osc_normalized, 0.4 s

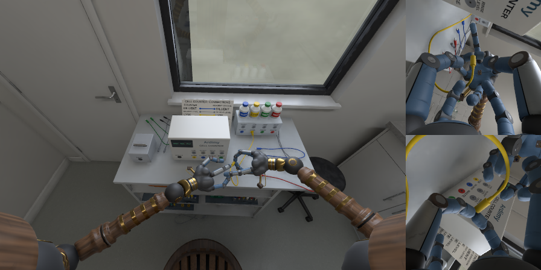R 567 -171 966, 32 85 -42, 49 23 84, 0, tips 0 -9 162, 116 0 177, 0 9 163, -116 0 177. L 514 -111 989, 53 -83 -20, 82 42 40, 55, tips 0 37 179, 38 -1 179, 0 -38 179, -38 0 179. Base. Head 0 50. Camera 111 -2 1742, 64 0 -77, 0 -100 0

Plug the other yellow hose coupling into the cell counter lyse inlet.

[0.004, 0.010, 0.000, 0.000, 0.000, 0.000, 1.00, 0.000, 0.000, 0.000, 0.000, 0.000, 0.000, 0.000, 0.000, 0.000, 0.000, 0.000, 0.000, 0.000, 0.011, 0.001, 0.000, 0.000, 0.000, 0.43, 0.000, 0.000, 0.000, 0.000, 0.000, 0.000, 0.000, 0.000, 0.000, 0.000, 0.000, 0.000, 0.000, 0.000, 0.000, 0.000, 0.000]
